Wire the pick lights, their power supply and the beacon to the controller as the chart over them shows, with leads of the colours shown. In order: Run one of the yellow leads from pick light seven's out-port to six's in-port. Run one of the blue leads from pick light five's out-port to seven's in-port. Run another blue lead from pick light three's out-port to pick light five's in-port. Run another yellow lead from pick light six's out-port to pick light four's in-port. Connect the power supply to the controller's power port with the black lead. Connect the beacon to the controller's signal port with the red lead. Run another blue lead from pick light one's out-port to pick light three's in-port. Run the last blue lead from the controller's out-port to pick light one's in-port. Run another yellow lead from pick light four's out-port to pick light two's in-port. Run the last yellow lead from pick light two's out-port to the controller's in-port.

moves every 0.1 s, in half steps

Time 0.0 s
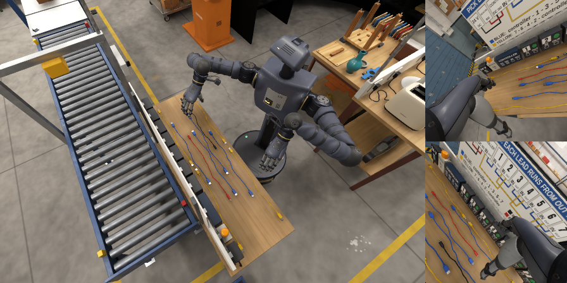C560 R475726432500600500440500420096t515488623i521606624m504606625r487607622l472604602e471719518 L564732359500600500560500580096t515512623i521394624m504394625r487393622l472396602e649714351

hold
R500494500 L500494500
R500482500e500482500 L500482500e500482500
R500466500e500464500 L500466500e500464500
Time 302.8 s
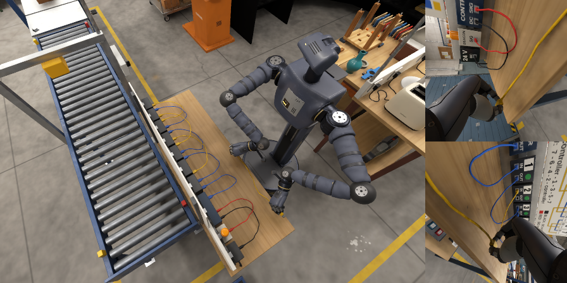C560 R529793402465574557415500447003t515534624i515561626m507544564r490542557l479541552e519725445 L586793308535575444585500553001t515465624i516442626m507456564r490457557l478459552e651717312

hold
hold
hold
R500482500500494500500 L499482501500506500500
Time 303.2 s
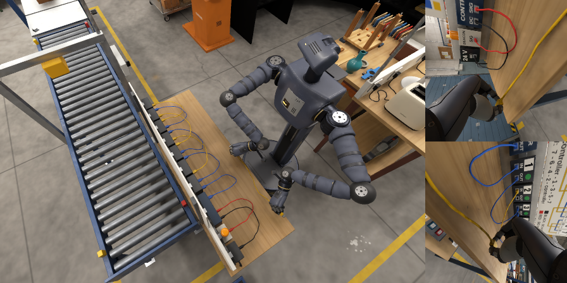C560 R529793402465574557415500447003t515534624i515561626m507544564r490542557l479541552e519725445 L586793308535575443585500553001t515465624i516442626m507456564r490457557l478459552e651717312

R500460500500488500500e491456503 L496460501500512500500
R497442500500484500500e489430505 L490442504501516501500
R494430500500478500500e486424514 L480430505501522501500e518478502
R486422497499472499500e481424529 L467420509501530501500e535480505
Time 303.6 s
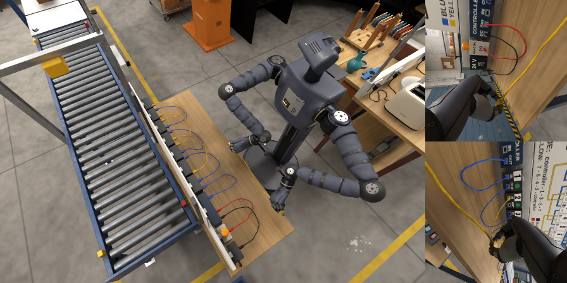C560 R527780401457574551424500435003t515534624i515561626m507544564r490542557l479541552e517712446 L582780309526575439592500539001t515465624i516442626m507456564r490457557l478459552e657712312

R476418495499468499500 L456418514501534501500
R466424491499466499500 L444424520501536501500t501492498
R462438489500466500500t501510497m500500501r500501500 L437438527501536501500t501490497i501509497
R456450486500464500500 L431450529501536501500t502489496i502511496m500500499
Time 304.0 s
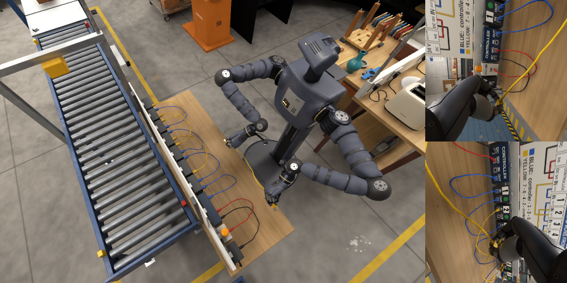C560 R520764399445575538443500418003t515535624i515561626m507544564r490542557l479541552e512698457 L569764313508576435599501514001t515465624i516442626m507456564r490457557l478459552e660709313

R452464485499464499500t501511497i502489497m499500500 L426462529501536501500t502487496i502512496r499500499
R449476485499464499500t501512496i502487496r500501499l500501500 L423476529501538501500t502489496i502510496l500499499
R448486483499464499500t501514495i502486495m500501499 L423486529501538501500t501491497i501509497m500499499e460484496
R447496482499464499500t502515495i503484495 L424496528501536501500t501489497i502510497e458484496
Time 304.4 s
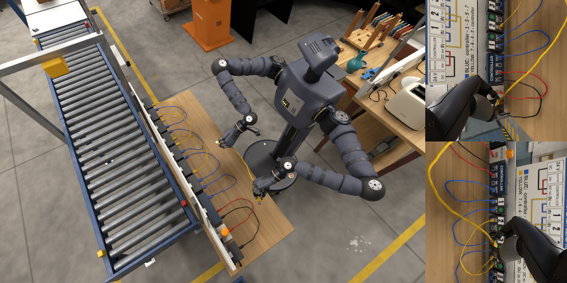C560 R508760394438575522468500405003t515535624i515561626m506545563r490543557l478542551e509693471 L552760320490576436599501486001t515465624i516442625m507455563r490457556l478458551e652706312

R445506483499464499500t502517494i503483494 L424504525503536503500t501488496i502512496
R445516483499464499500m500500499 L426516524504536502500t501486495i502514495
R447524482499464499500l500500499 L427524519501538501500t502485495i502515494
R447530482499464499500 L432530515501538501500
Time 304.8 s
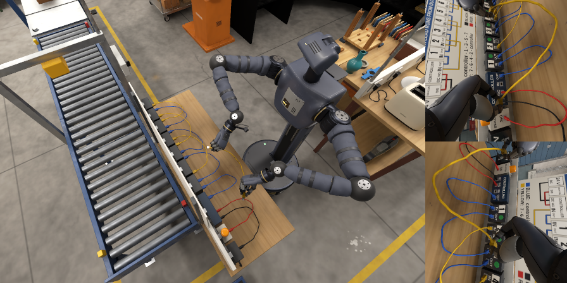C560 R497763389435576504494500400003t515535624i516561626m507545563r490543556l478542551e506695482 L535763325473577442591502459001t515464624i516442625m507454562r490457556l478458551e642704312

R450536482497464500500 L437536513501536501500
R452540482499464499500 L442540508503536503500
R454542483499466499500 L448544506504538502500e452488507
R458544485499464499500 L455546502503538500500e443468513
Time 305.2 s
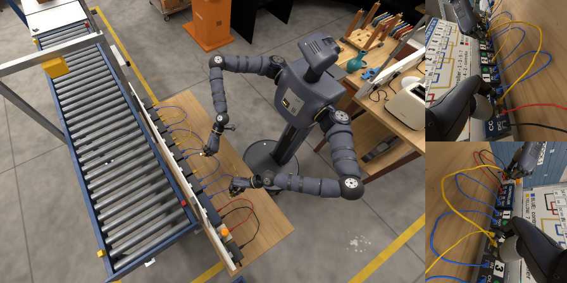C560 R486772385436576486521500402002t515535624i516561626m507545562r490543556l478542551e505700487 L522772327458578453576503435001t515464624i516442625m507454562r490457556l478458551e632704313

R462546486499466499500 L458544499501536501500e432450521
R472534488499472499500 L468534498503528503500
R482522492499480499500 L478518494500520503500t502486495i502513496e431436535
R485516495499484499500t502514496i502485495 L485508493500516503500t501491497i501508498e457474522
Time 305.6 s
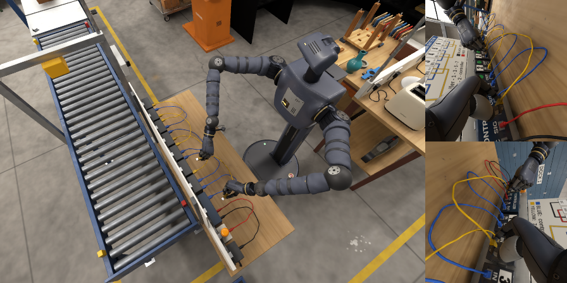C560 R481778382441576474539499408003t515535624i516561626m507545562r490543556l478542550e505700485 L515778326448577463562504422001t515464624i516442626m507454562r490457556l478458551e616692319

R486516494499484499500t501509497i501490497r500500499 L490514496501516501500t501493498i501506498e479508507
R483518488499482499500t501508498i501492498m500500501r499500500l500500501 L489524491501518499500m500501501r500500501l501501501e480524502
R475524485500480500500r500500501 L478528488501520499500e472532505
R469524485500486500500 L471524484500516500500m500501501e469530508
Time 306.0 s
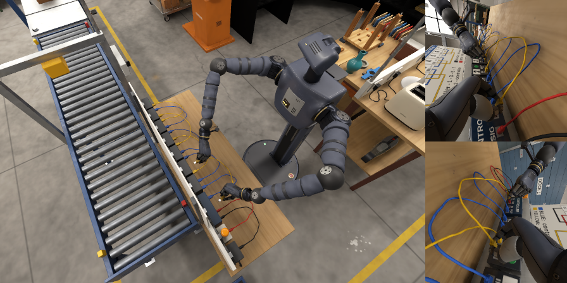C560 R476783379445576466551498414003t515535624i515561626m507545563r490543557l478542551e506697477 L511783325444577471551505414002t515465624i516441625m507455563r490457557l478459552e611695320

R468514484500494500500l501499501 L468514484e472526508
R472504485 L472504485e479520507
R480500488 L480500488e484512507
R489498491 L489500491e490508504
